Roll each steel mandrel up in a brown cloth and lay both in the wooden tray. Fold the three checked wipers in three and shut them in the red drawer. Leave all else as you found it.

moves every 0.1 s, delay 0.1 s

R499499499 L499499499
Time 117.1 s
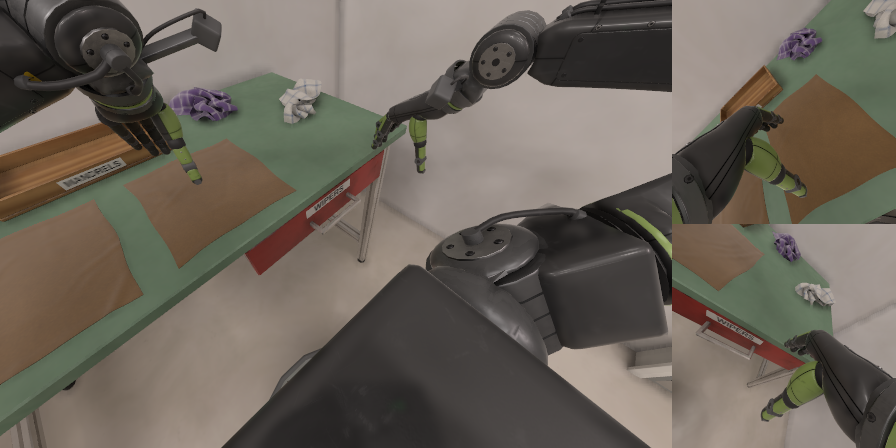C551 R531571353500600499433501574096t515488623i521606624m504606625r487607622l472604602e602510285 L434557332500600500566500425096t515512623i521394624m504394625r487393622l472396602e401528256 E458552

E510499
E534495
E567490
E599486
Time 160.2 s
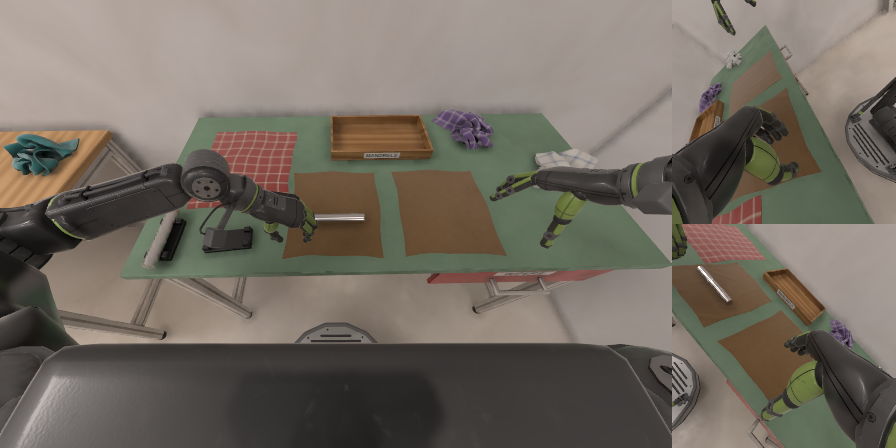C557 R584592312490599491459504591096t515488623i521606624m504606625r487607622l472604602e629535225 L473614314500600500400500491044t515483624i521423625m504423625r487423621l473421609e380569284 E500558

R455524510501479502500e505534544
R453521508501478501500
R451520506502478500500
R450517504503478500500e492528547
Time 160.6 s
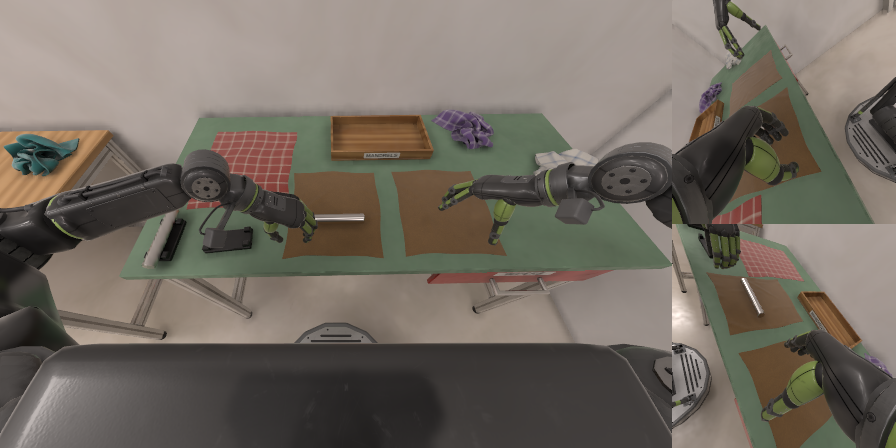C557 R568602316490599489435502576096t515488623i521606624m504606625r487607622l472604602e631550244 L473614314500600500400500491044t515483624i521423625m504423625r487423621l473421609e380569284 E500558

R451514501503479500500
R453511499504479500500
R455511497504480499500
R458509496504482499500e482516537 L500499499
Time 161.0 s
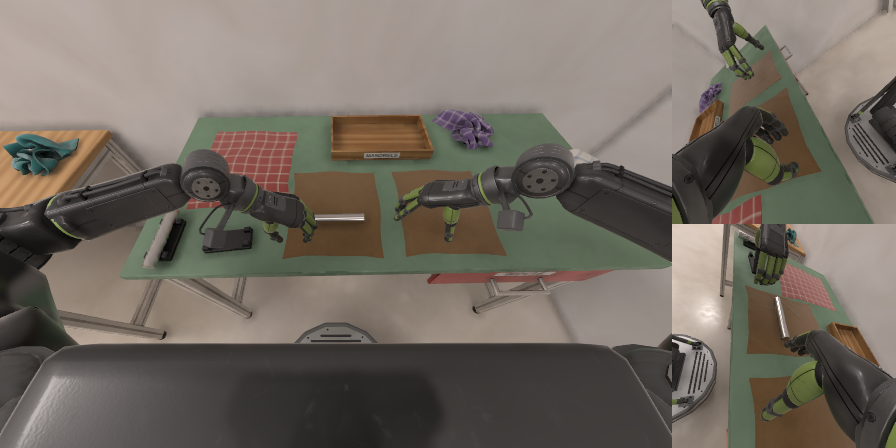C557 R544610317495599490412500547096t515488623i521606624m504606625r487607622l472604602e627562264 L473614314500600500400500491044t515483624i521423625m504423625r487423621l473421609e380569284 E500558

R462506495504483499500e482511533
R467504494505485499500e482510528
R472504494504487499500e483509524
R477503494503489499500e486508519
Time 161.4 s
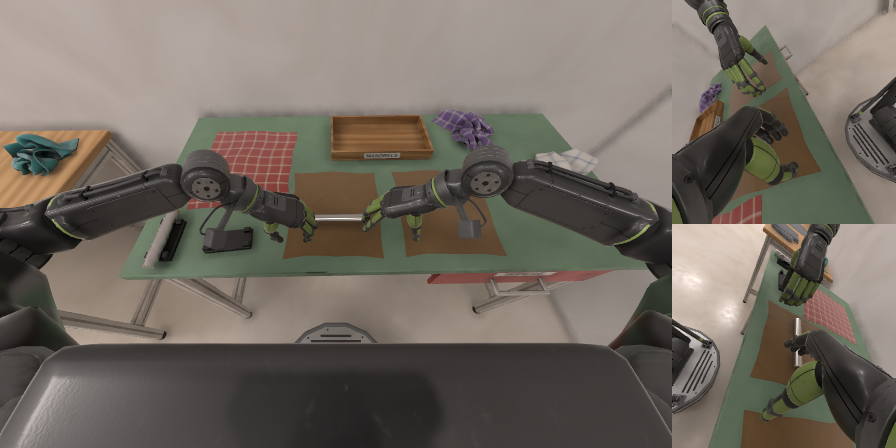C557 R529613316498600495403500525096t515488623i521606624m504606625r487607622l472604602e619568279 L474615314500600500400500491044t515483624i521423625m504423625r487423621l473421609e380569284 E500558

R482501495503492500500e489504514
R488500496502494500500
R494500497
R498500498501499500500
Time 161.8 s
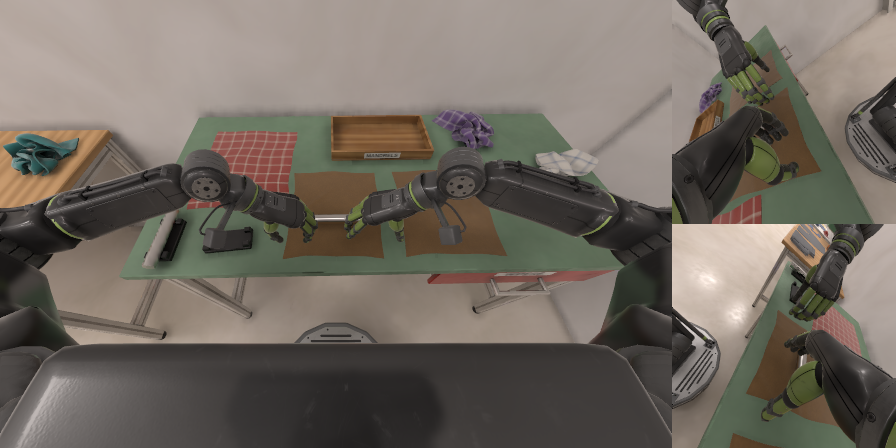C557 R520614314500600499400500510096t515488623i521606624m504606625r487607622l472604602e614570286 L474614314500600500400500491044t515483624i521423625m504423625r487423621l473421609e380569284 E500558

hold
R500499499500500500500
hold
Rt500505501i500495501m500494500r500494500l500496502
R500502499t500512501i500488501m500488500r500488500l500491505 L500502499
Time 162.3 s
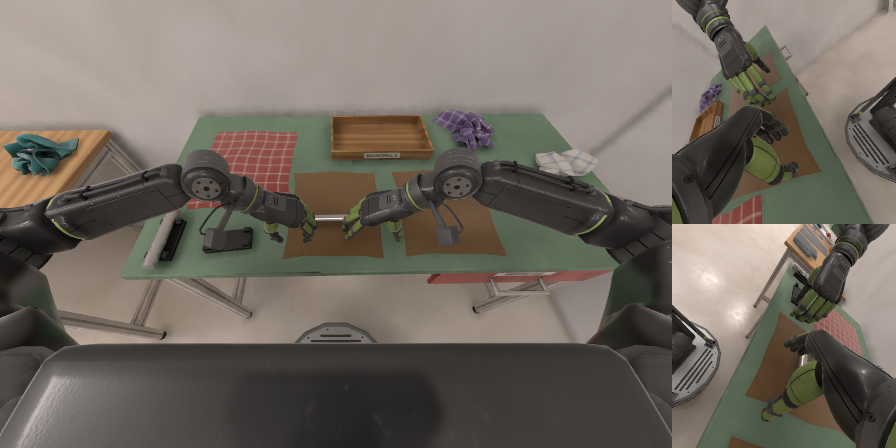C557 R519615314500600500400500509096t515488623i521606624m504606625r487607622l472604602e613570286 L474614314500600500400500491044t515483624i521423625m504423625r487423621l473421609e380569284 E500558

R500505499t500512501i500486501m500488500r500488500l500493504 L500505499
R500507499t500512500i500489500m500488500r500488500l501494503 L500507499
R500508499t500512500i500489500m500488500r500488500l501490503 L500508499
R500509499t500512500i500489500m500488500r500488500l500489502 L500510499
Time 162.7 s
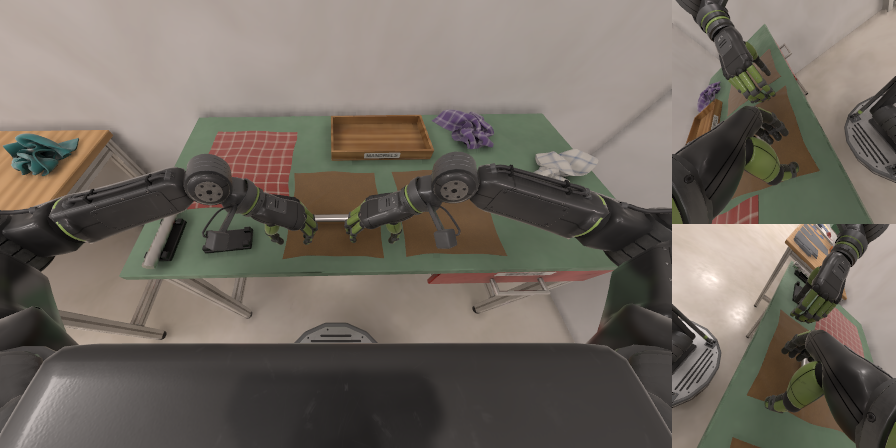C557 R519617314500600500400500509071t515504624i521589626m504590625r488590622l472594607e613571286 L474617314500600499400500491044t515483624i521423625m504423625r487423621l473421609e380570284 E500558

R500509499t500512500i500489500m500488500r500489500l500488501 L500510499
R500510499t500507500i500498500m500499500r500495500l500494500 L500510499
R500510499t500501500i500497500m500496500r500496500l500496500 L499510499
R500510498t500501500i500497500m500498500l500498500 L500510499
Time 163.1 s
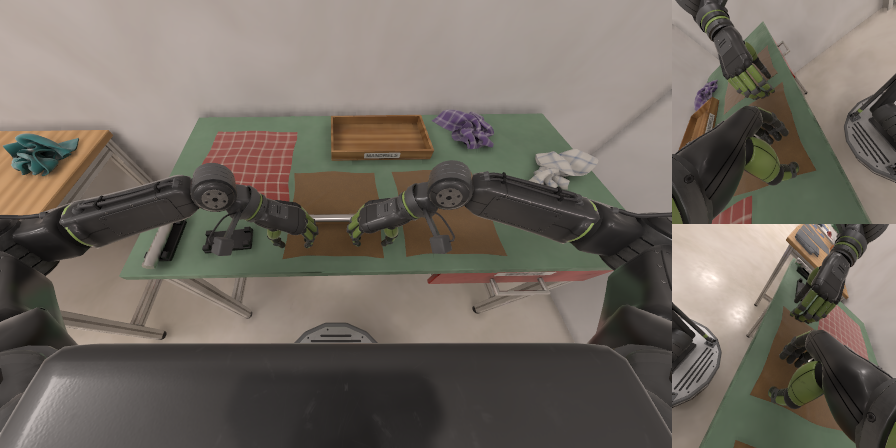C557 R519622314500600500400500509049t515516624i521579626m504580625r488579622l473581609e613573285 L474622314500600499400500491044t515483624i521423625m504423625r487423621l473421609e381572283 E500558

R500510498t501512498i500491499m500494499l500498500 L500510499
R500509499t500504500i500497500m500499500 L500510499
R500508499t500498500i500502500 L500509499
R500507499 L500507499
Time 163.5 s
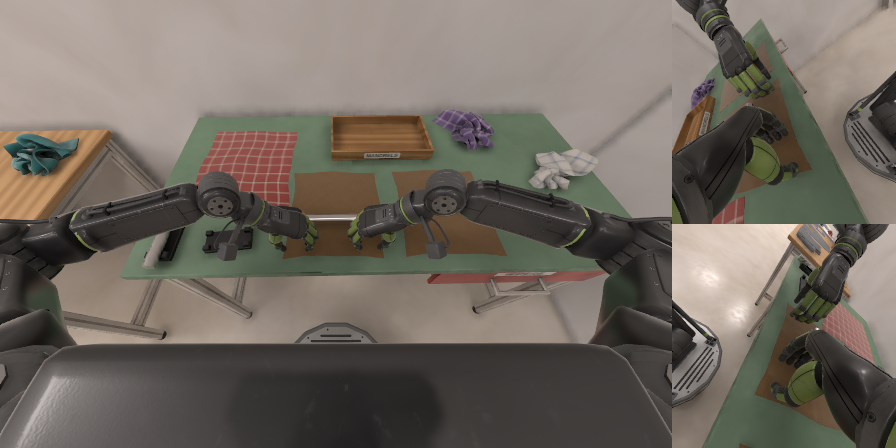C557 R519626314500600500400500509038t516522624i521573625m504576625r488577622l472579609e612575285 L473627314500600500400500491044t515483624i521423625m504423625r487423621l473421609e381574282 E500558

R500506499 L500506499
R500503499t500499500
hold
L500499499
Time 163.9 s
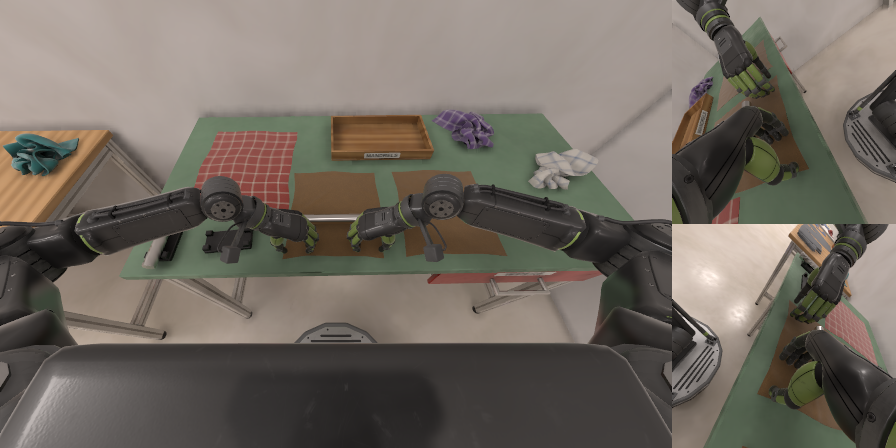C557 R519629314500600500400500509044t515517624i521576625m504577625r488577622l472579609e612576284 L473629314500600499400500491044t515483624i521423625m504423625r487423621l473421609e381575282 E500558

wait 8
L500500499
R500500499
R499501499 L501501499
R499502499 L501502499
R499502499 L501502499
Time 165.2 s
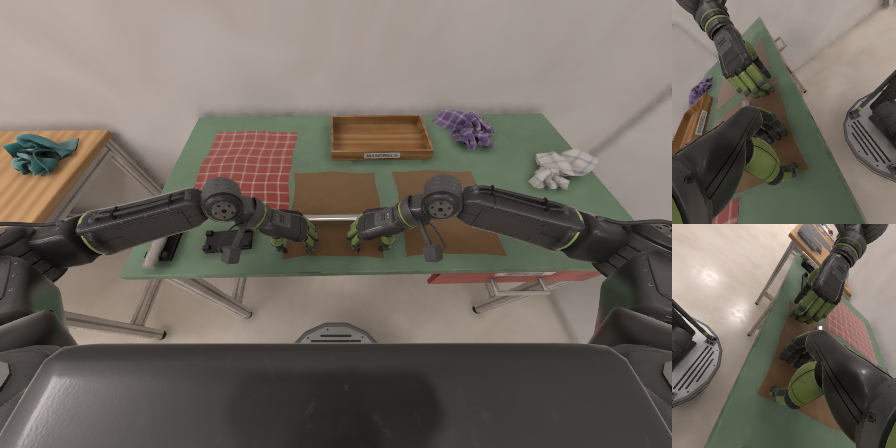C557 R519629314500600500400500509044t515517624i521576625m504577625r488577622l472579609e612577284 L474630314500600500400500491044t515483624i521423625m504423625r487423621l473421609e381576282 E500558

R499502498 L502501499
L502501499
R500501499 L501502499
R499501500
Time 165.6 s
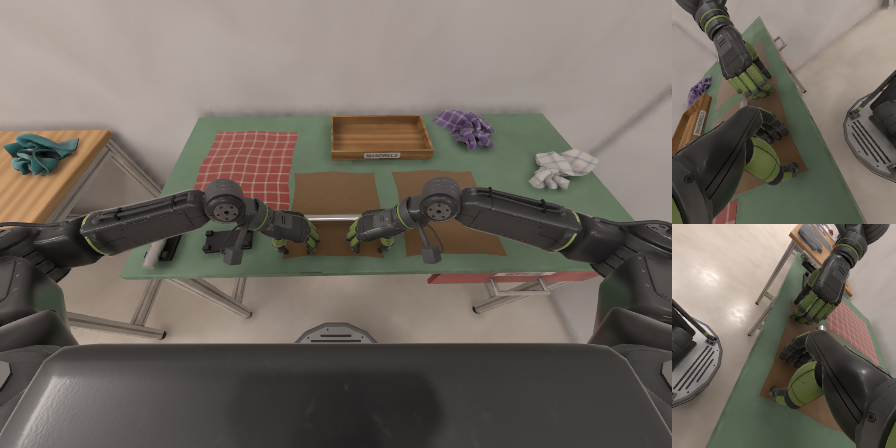C557 R519630313500600500400500509044t515517624i521576625m504577625r488577622l472579609e612577284 L474631314500600500400500491044t515483624i521423625m504423625r487423621l473421609e382576282 E500558

R499501499 L501501499
hold
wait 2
R500500500
L500502500
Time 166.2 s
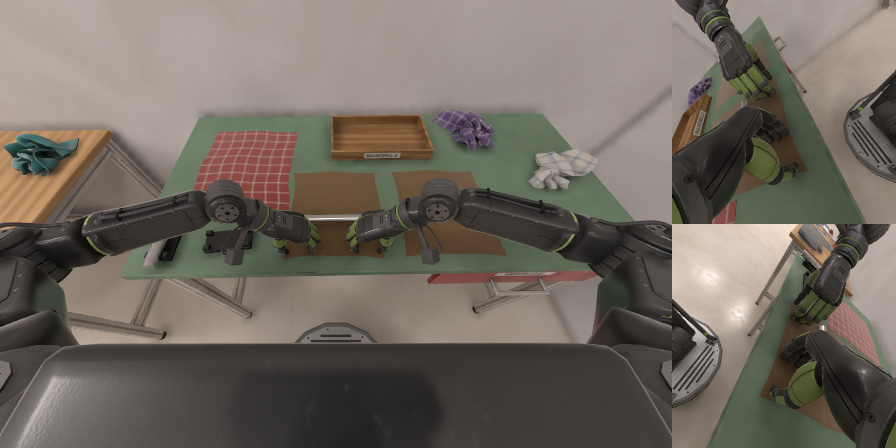C557 R518631313500600500400500509044t515517624i521576625m504577625r488577622l472579609e612578284 L474631314500600500400500491044t515483624i521424625m504424625r487423621l473421609e382577282 E500558

R500501500 Li501499501
L500503499
hold
L499503499t501499500
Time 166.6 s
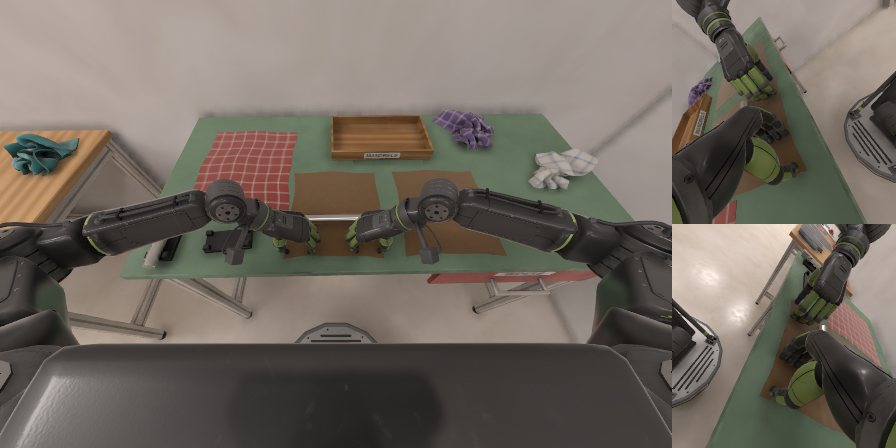C557 R518632314500600500400500509044t515517624i521576625m504577625r488577622l472579609e611578285 L475631314501600500400501491044t515483624i521425625m504424625r487423621l473421609e382577283 E500558

hold
Li500497500
hold
R501500500500500501500 L499502499500500500500
R501501500500500503500 L499501499500500498500t500499501
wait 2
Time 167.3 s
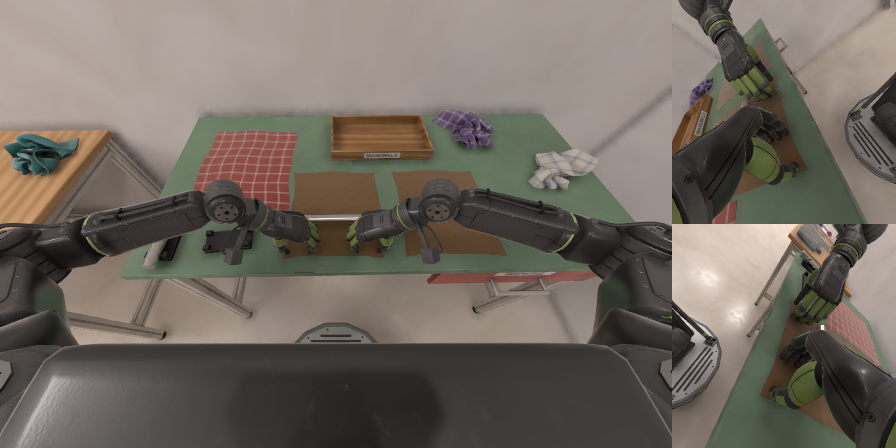C557 R518632314498600500400498509044t516517624i521576625m504577625r488577622l472579609e612578284 L475631314502600500400502491044t515483624i521423625m504423625r487423621l473421609e382577282 E500558

Li500501500
hold
Rt499505500i500495500m500495500r500495500l500495500 Lt500494500i500505500m500505500r500505500l500504500
R499501498 L501502499i500505500
R498501498i500495500m500495500r500495500l500495500 L502502499t500493499i500505500m500505500r500505500l500504500
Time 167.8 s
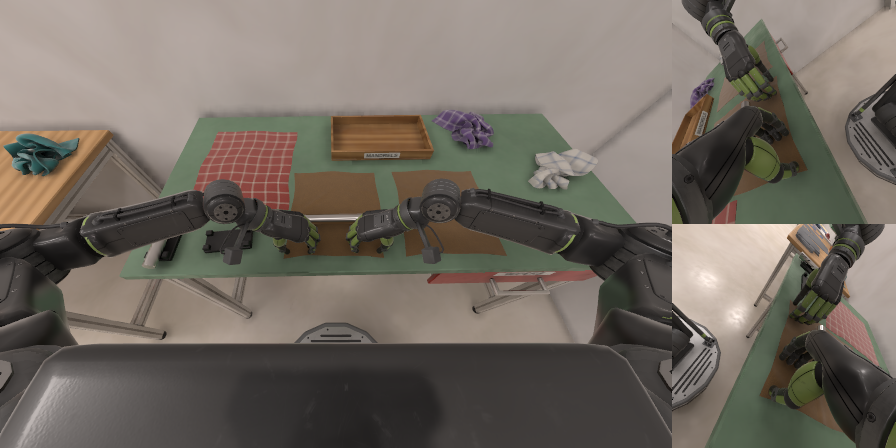C557 R518632314498600500400498509042t516518624i521575625m504575625r488575622l472578609e612578284 L474631314502600500400502491042t515482625i521424625m504425625r487424621l473422609e381577282 E500558

R497501498t500504500i500495500m500495500r500495500l500495500 L503502499t500493499i500505500m500505500r500505500l500505500
R497501499i500495500m500495500r500495500l500495500 L503502498i500505500m500505500r500505500
R497501499t500504500i500495500m500495500r500495500l500495500 L502501498t500496500i500505500m500505500r500505500l500505500
R497501498t500504500i500495500m500495500r500495500l500495500 L502501498t500497500i500505500m500505500r500505500l500505500
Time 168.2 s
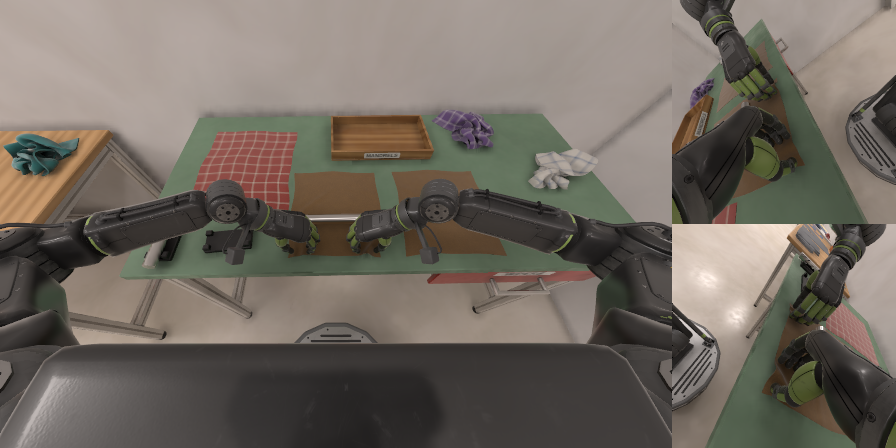C557 R517632314498600500400498509031t515522624i521568625m504568625r488568622l472570609e611578284 L476631314502600500400502491028t515475624i521431626m504432625r487431621l473429609e382577283 E500558

R497500498t500504500i500495500m500495500r500495500l500495500 L503501499t500496500i500506500m500505500r500505500l500505500
R497500498t500504500i500494500m500495500r500495500l500495500 L503501499t500496500i500506500m500505500r500505500l500505500
R497500499t501504500i500494500m500495500r500495500l500495500 L502501499t501496500i500506500m500505500r500505500l500505500
R497500499t500504500i500494500m500495500r500495500l500495500 L502501499t501496500i500506500m500505500r500505500l500505500
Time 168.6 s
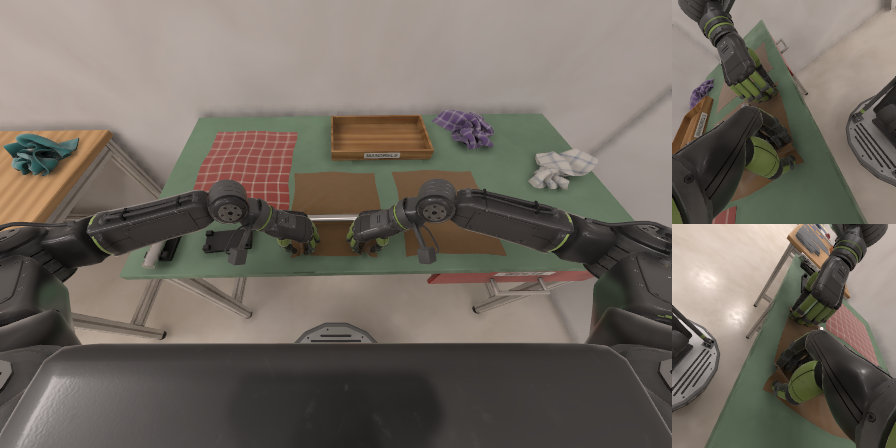C557 R516631314498600500400498509021t515526624i521562626m504562625r488562622l472564609e611579285 L477631314502600500400502491018t514471624i521438626m504438625r487438621l473435609e383578283 E500558

R497500499t500505500i500494500m500495500r500494500l500495500 L503501499t500496500i500506500m500505500r500505500l500505500
R497500498t500505500i500494500m500494500r500494500l500495500 L503501499t500495500i500507500m500505500r500505500l500505500
R497500499t500505500i500493499m500494499r500494500l501495500 L503501498t500495500i500507499m500505500r500505500l500506500
R497500499t500505500i500493499m500494500r500494500l501495500 L502501498t500495500i500507499m500505500r500505500l500506500
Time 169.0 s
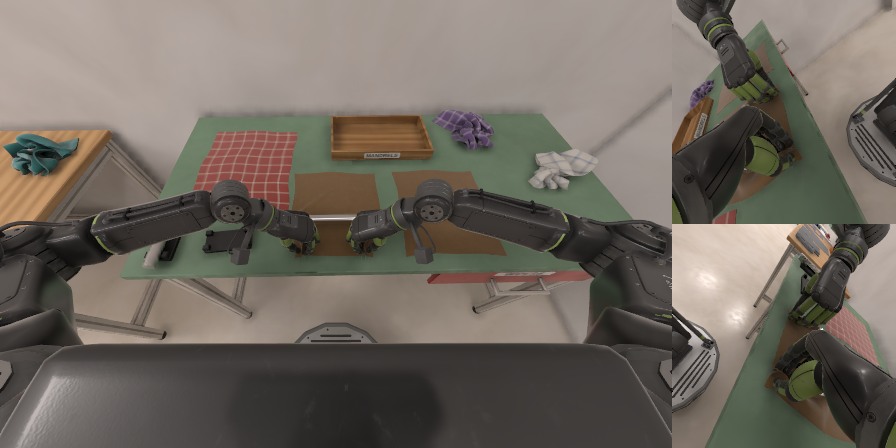C557 R515631314498600500400498509009t515532624i521555626m504555626r488555622l472558609e610579286 L478631314503600500400503491007t515467624i521445626m504444625r487444622l473441609e384578284 E500558

R498500499t500505500i500494499m500495500r500494500l500495500 L502501498t500495500i500506499m500505500r500505500l500506500
R498500499t500505500m500495500l500495500 L502501499t500495500m500505500r500505500l500506500
R498500499t501507500l500496500 Lt501496499i499502499m500503499r500504500
Rt501510497i499495498 Lt502486495i498508497m500504497
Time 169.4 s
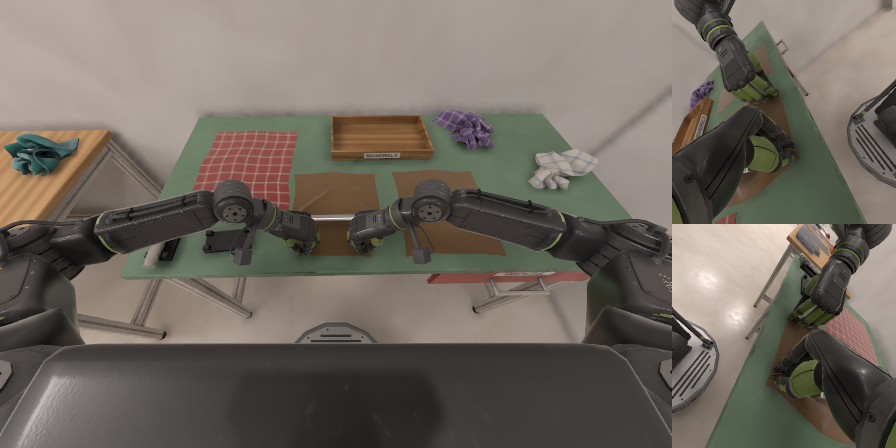C557 R514631314498600500400498509000t514534625i521550625m504549626r487548622l472552609e609580286 L479631314503600500400503491000t514464625i522450626m504449626r487450622l472448610e384578285 E500558

Rt503522492i498489495m501494497 Lt503475490i498514494m500507496
Rt504532486i498483492m501491495 L500501499t505467485i498519491m501509495
Rt505535485i498483492m501490495
Ri499483492
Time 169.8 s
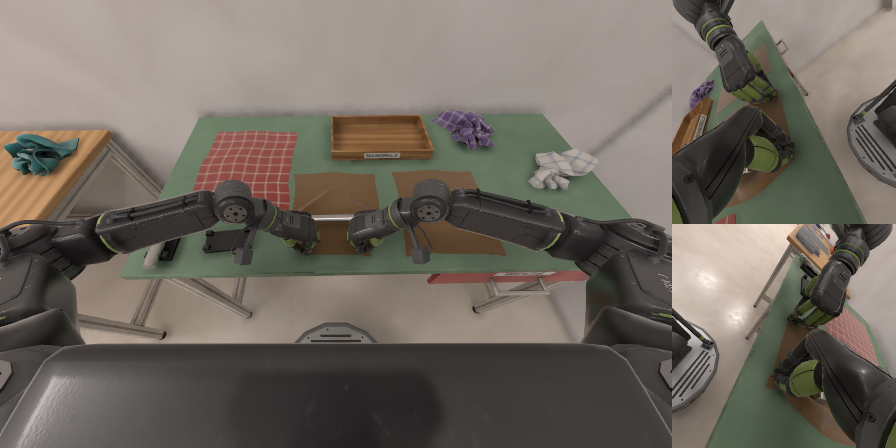C557 R514631314498600500400498509000t514534625i520548625m504548626r488547622l472549609e609580287 L479631314503600500400503491000t514462624i522451625m503450625r487453622l472451610e384579285 E500558

Lt505470486
hold
hold
hold
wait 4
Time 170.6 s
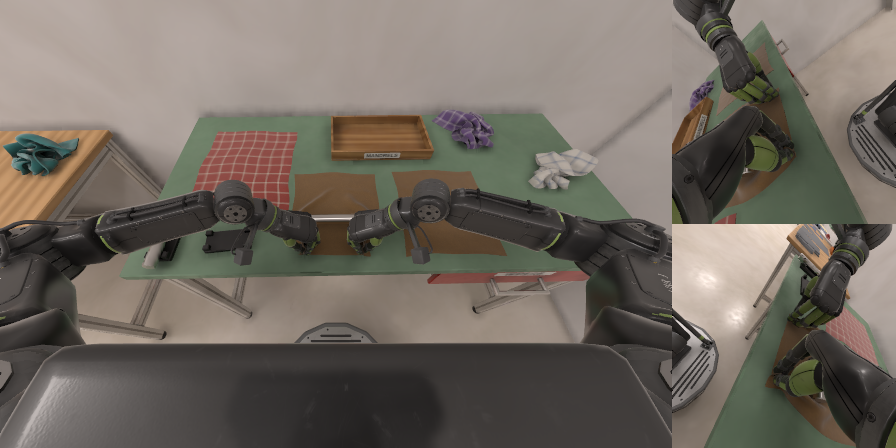C557 R514631314498600500400498509000t515535625i522548625m508548626r488547622l472549609e609580286 L479631314503600500400503491000t514461624i521450626m505449626r487453622l472451610e384579285 E500558

R500496499498500500500 L500496499499500501500
R500491500497500499500 L500492501497500501500
R499488502497500499500 L500489503497500501500
R499487503497500499500 L500487504497500501500
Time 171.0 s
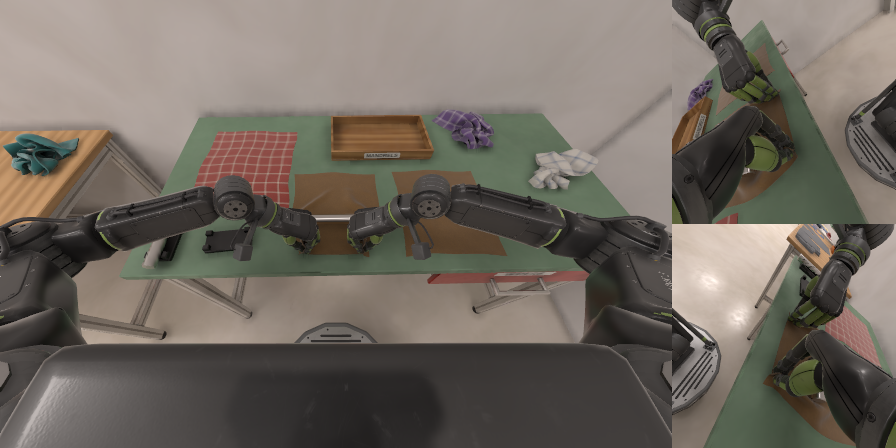C557 R514629314498600497400499509000t515535625i522548625m508548626r488547622l472549609e608579287 L479629315502600497400501491000t513461624i521450626m505449626r487453622l472451610e385578285 E500558

R500486505496500499500 L501486505496500501500
R500486507495500499500 L500486506495500501500
R500486508494500499500 L500486508494500501500
R500486510494500500500 L500487510494500500500
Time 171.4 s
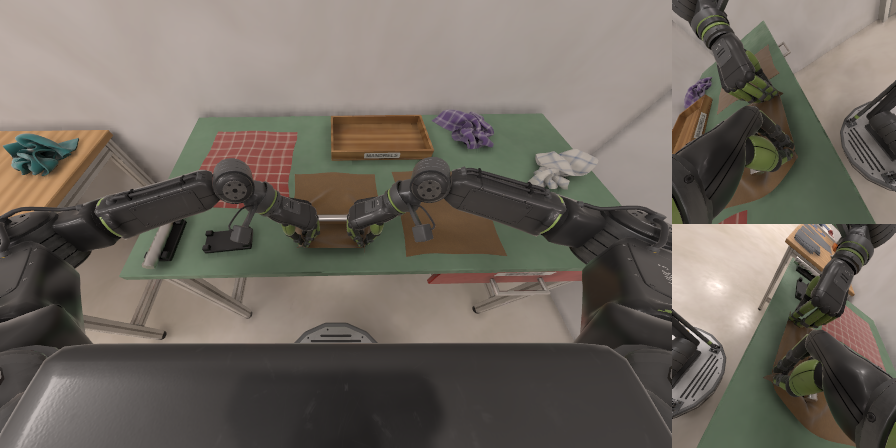C557 R513624317500600490400501509000t515535625i522548625m508548626r488547622l472549609e607577290 L479623317500600491400499491000t513461624i521450626m505449626r487453622l472451610e386576289 E500558

R500487512494500500500 L500488512494500500500
R500488513494500500500 L500489513493500500500
R500490513493500500500 L500489513493500500500
R500491513493500500500 L500491513494500500500
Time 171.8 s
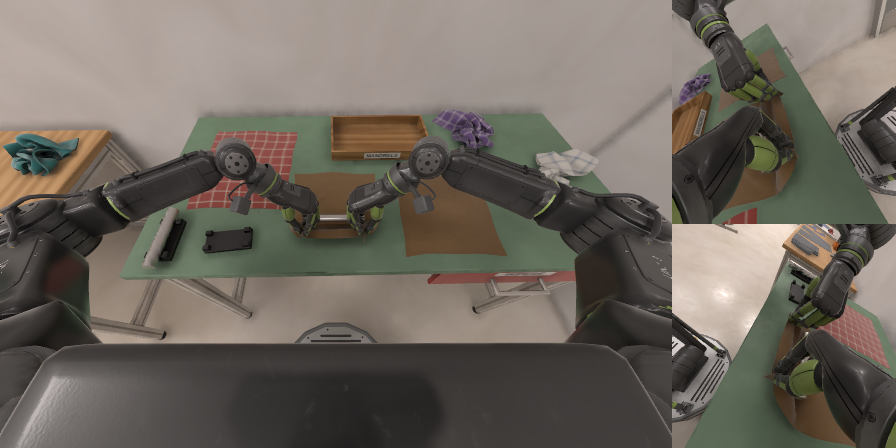C557 R514619322500598481400502508000t515535625i522548625m508548626r488547622l472549609e604575294 L479619322500598480400498491000t513461624i521450626m505449626r487453622l472451610e390574293 E500558

R500492513494500500500 L500492514495500500500
R500493513495500500500e491496509 L500493514494499500500
R500494513495500500500e490495510 L500494513494500500500
R500495513495500500500 L500495512495500500500
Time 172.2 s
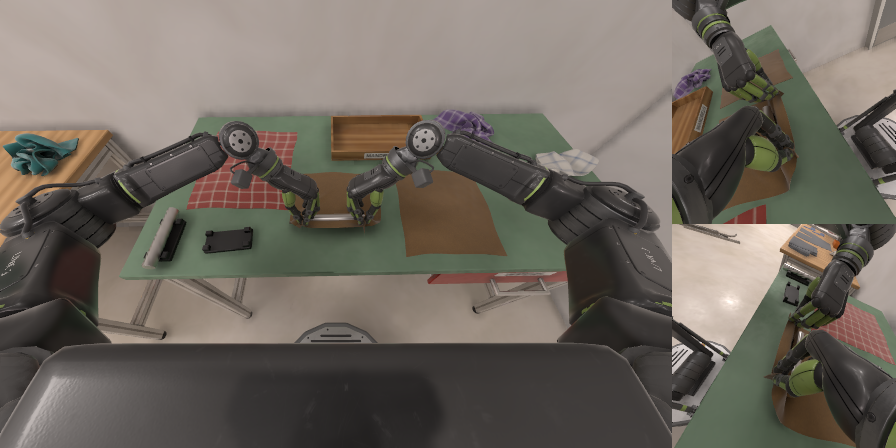C557 R514616327500596473400502508000t515535625i522548625m508548626r488547622l472549609e600574298 L479616327500596473400498491000t513461624i521450626m505449626r487453622l472451610e394574297 E500558

R500496511496500500500 L500496511496500500500
R500496510497500500500 L500496509497500500500
R500498505498500500500 L500497505498500500500
R500499501
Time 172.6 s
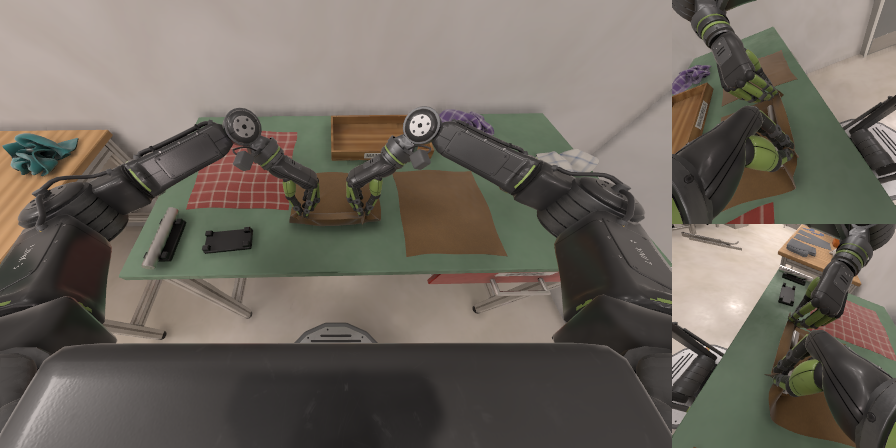C557 R513614332500594466400503508000t515535625i522548625m508548626r488547622l472549609e596573301 L479614332500594466400497492000t513461624i521450626m505449626r487453622l472451610e398573300 E500558

hold
hold
hold
hold
hold
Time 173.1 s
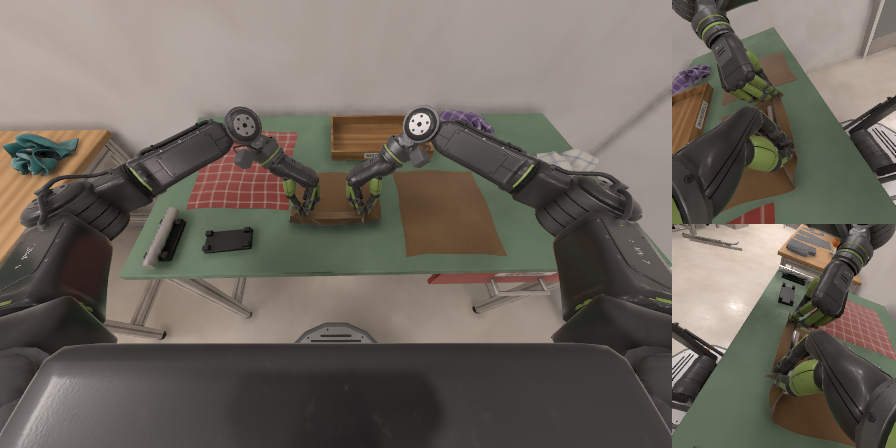C557 R513614332500594466400503508000t515535625i522548625m508548626r488547622l472549609e595573302 L479614333500594465400497492000t513461624i521450626m505449626r487453622l472451610e398573300 E500558

hold
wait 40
R500500504497500500500 L500500505497500500500
R500501510494500500500 L500502511495500500500
R500502514493500500500 L500503514493500500500
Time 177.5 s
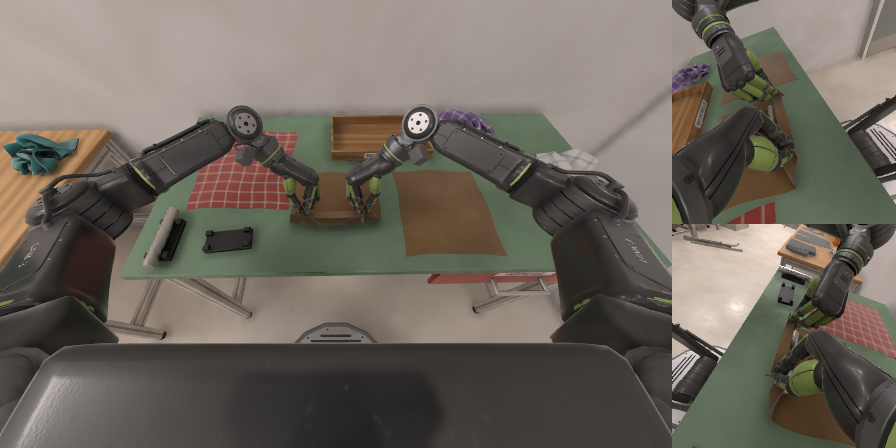C557 R513615334500593463400503508000t515535625i522548625m508548626r488547622l472549609e594573303 L479614334500593463400497492000t513461624i521450626m505449626r487453622l472451610e399573301 E500558

R500504515493500500500 L500504515492500500500
R500505515492500500500 L500505515492500500500
R500506515491500500500 L500506515492500500500
R500508514491500500500 L500507514491500500500
